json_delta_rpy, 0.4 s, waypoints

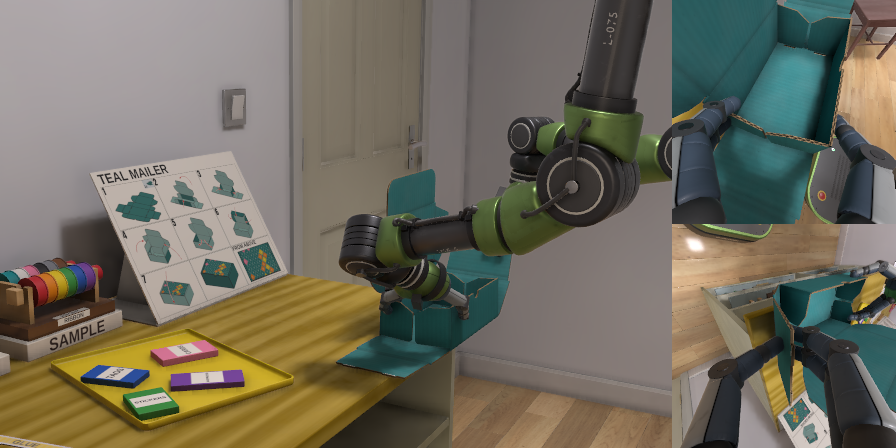R 449 -233 109, 7 63 -77, -14 77 62, 0, tips 0 -8 142, 12 9 145, -12 8 145. L 437 43 63, 31 -73 -61, -93 -36 -5, 103, tips 0 59 146, 12 -55 148, -12 -67 145. Base. Camera -249 1217 478, 59 -78 -20, -80 -60 1

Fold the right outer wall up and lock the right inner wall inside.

{"right": {"position": {"x": -3.3, "y": 61.9, "z": 24.5}, "rotation": {"roll": -12.1, "pitch": -0.8, "yaw": -1.8}, "thumb": {"thumb_x": 0.0, "thumb_y": 4.3, "thumb_z": -2.1}, "index": {"index_x": 0.0, "index_y": -4.9, "index_z": -2.1}, "middle": {"middle_x": 0.0, "middle_y": -7.9, "middle_z": -3.0}}, "left": {"position": {"x": -1.5, "y": -0.3, "z": -5.2}, "rotation": {"roll": -0.6, "pitch": 2.1, "yaw": -0.4}, "grip": 0.70, "thumb": {"thumb_x": 0.0, "thumb_y": -9.2, "thumb_z": 1.3}, "index": {"index_x": 0.0, "index_y": 4.2, "index_z": 0.6}, "middle": {"middle_x": 0.0, "middle_y": 16.4, "middle_z": 3.1}}, "base": {"forward": 0.0, "left": 0.1, "turn_left": 0.0}}
